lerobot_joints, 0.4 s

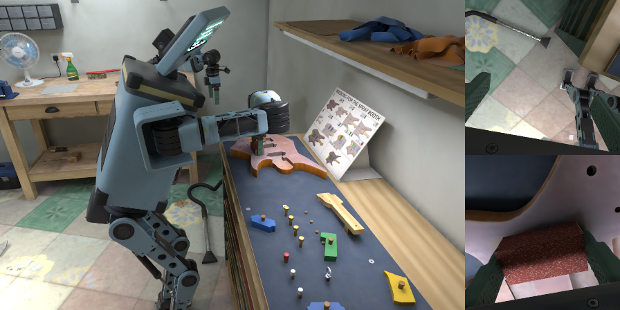R joints 118 8 -100 92 94 -80 -90, 454 29 73, 1 0 -100, 11 99 0, 79. L joints 137 83 -98 121 -80 101 -142, 373 417 190, 1 0 -100, -2 -100 0, 110. Torso joints 434. Base. Camera -54 -1164 711, 28 84 -46, 95 -32 -2
{"right_j1.pos": 118.1, "right_j2.pos": 8.3, "right_j3.pos": -100.2, "right_j4.pos": 92.4, "right_j5.pos": 93.9, "right_j6.pos": -80.1, "right_j7.pos": -90.1, "right_grip.pos": 72, "left_j1.pos": 137.3, "left_j2.pos": 83.4, "left_j3.pos": -98.5, "left_j4.pos": 121.1, "left_j5.pos": -80.1, "left_j6.pos": 101.0, "left_j7.pos": -142.4, "left_grip.pos": 100, "t1.pos": 434.3, "forward.pos": 0.0, "left.pos": 0.0, "turn_left.pos": 0.0}

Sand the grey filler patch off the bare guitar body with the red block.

{"right_j1.pos": 118.0, "right_j2.pos": 16.5, "right_j3.pos": -101.7, "right_j4.pos": 100.4, "right_j5.pos": 92.2, "right_j6.pos": -79.0, "right_j7.pos": -90.3, "right_grip.pos": 63, "left_j1.pos": 137.2, "left_j2.pos": 83.1, "left_j3.pos": -98.6, "left_j4.pos": 121.0, "left_j5.pos": -80.1, "left_j6.pos": 100.9, "left_j7.pos": -142.3, "left_grip.pos": 100, "t1.pos": 434.7, "forward.pos": 0.0, "left.pos": -0.3, "turn_left.pos": 0.0}
